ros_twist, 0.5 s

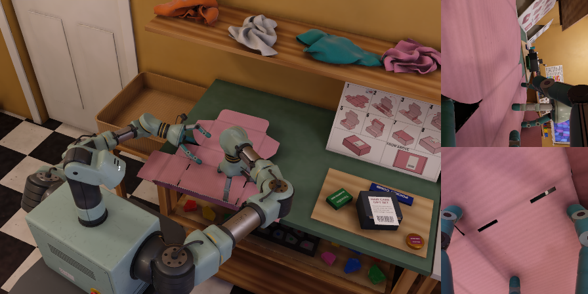R 575 -76 19, 8 1 -100, -63 77 -5, 142, tips 0 -82 146, 72 40 146, -71 41 146. L 667 108 53, 31 -93 -19, 34 -8 94, 97, tips 0 36 146, 43 -25 147, -73 -42 146. Base. Camera -377 -585 1237, 62 37 -69, 52 -85 2

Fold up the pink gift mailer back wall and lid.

right_twist: {linear: {x: 0.000, y: 0.001, z: -0.011}, angular: {x: -0.03, y: 0.12, z: -0.01}}
right_gripper: {position: 0.142}
right_thumb: {thumb_x: 0.000, thumb_y: 0.000, thumb_z: 0.000}
right_index: {index_x: -0.002, index_y: 0.000, index_z: 0.003}
right_middle: {middle_x: 0.000, middle_y: -0.002, middle_z: 0.000}
left_twist: {linear: {x: -0.038, y: 0.011, z: 0.032}, angular: {x: -0.16, y: -0.36, z: -0.26}}
left_gripper: {position: 0.084}
left_thumb: {thumb_x: 0.000, thumb_y: 0.000, thumb_z: 0.000}
left_index: {index_x: -0.009, index_y: 0.014, index_z: -0.001}
left_middle: {middle_x: 0.000, middle_y: 0.000, middle_z: 0.000}
cmd_vel: {linear: {x: 0.000, y: 0.000}, angular: {z: 0.000}}
